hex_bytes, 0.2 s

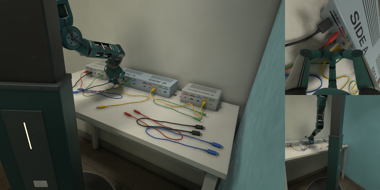R -110 419 1040, 33 84 44, 95 -29 -14, 0, tips 0 -10 137, 5 3 134, -9 5 137. Base. Camera 454, 2 43 90, 100 -5 0

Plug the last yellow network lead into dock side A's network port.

82480F81E800800800FFF800800800800800800800800800800800800
